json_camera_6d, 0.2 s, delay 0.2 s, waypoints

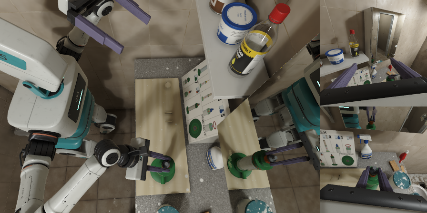R 22 218 713, 66 34 67, -9 92 -37, 31. L -70 -190 483, 81 57 14, -43 74 -52, 128. Base. Camera 1048, 3 -37 -93
{"right": {"position": [0.022, 0.218, 0.713], "rotation": [0.744, -0.186, -0.641, -0.091, 0.923, -0.374], "gripper": 0.031}, "left": {"position": [-0.070, -0.190, 0.483], "rotation": [0.400, -0.358, -0.844, -0.428, 0.741, -0.517], "gripper": 0.128}, "base": [0.000, 0.000, 0.000]}

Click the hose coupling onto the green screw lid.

{"right": {"position": [0.023, 0.224, 0.727], "rotation": [0.768, -0.177, -0.616, -0.091, 0.921, -0.378], "gripper": 0.021}, "left": {"position": [-0.068, -0.189, 0.484], "rotation": [0.408, -0.350, -0.843, -0.430, 0.742, -0.515], "gripper": 0.128}, "base": [0.000, 0.000, 0.000]}
